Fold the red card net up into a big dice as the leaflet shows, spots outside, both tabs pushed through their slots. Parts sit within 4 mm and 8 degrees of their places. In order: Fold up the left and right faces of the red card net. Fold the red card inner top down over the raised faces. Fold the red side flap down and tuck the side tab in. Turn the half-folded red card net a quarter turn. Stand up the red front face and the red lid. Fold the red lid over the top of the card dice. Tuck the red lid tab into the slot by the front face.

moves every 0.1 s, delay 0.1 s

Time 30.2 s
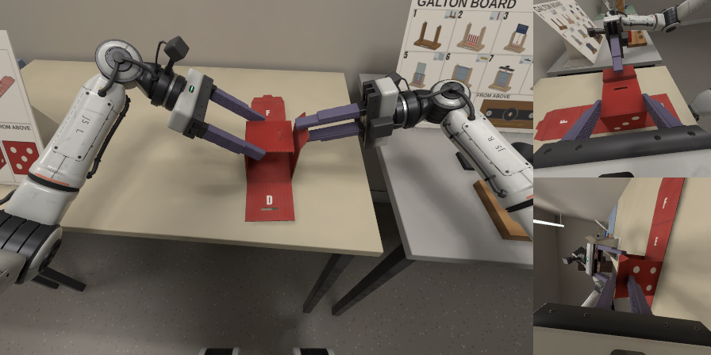C552 R516581345403525500525597500027e603578274 L499586345582557500500501400094e413580284 E500552

R503502501500500492500
R505503501500500486500
R504502501500500490500
hold
R500502500500500499500
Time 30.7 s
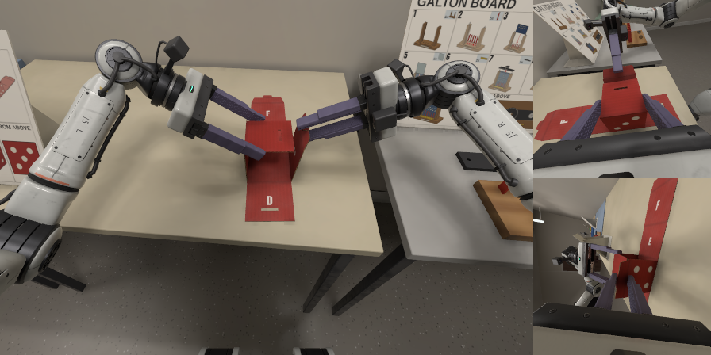C552 R518582345408538500538592500026e606573277 L499586345582557500500501400094e413580284 E500552

R499500500500500500487
R499500500500500500500
hold
hold
R500501500500500500497
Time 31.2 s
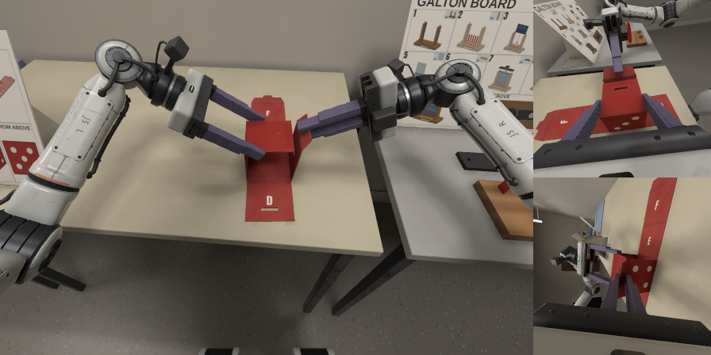C552 R518582345408539500539592500014e606573277 L499586345582557500500501400094e413580284 E500552

hold
R501501500500500499500
R509503500500500492500
R517505500500500486500
R513504501500500489500
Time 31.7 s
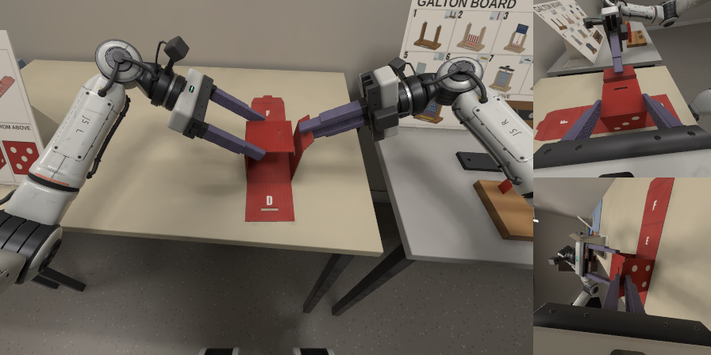C552 R519583345410544500544590500012e607571277 L499586345582557500500501400094e413580284 E500552

R504501501
hold
R500500501500500500494
R500500501500500500494
R500500501500500500494
hold
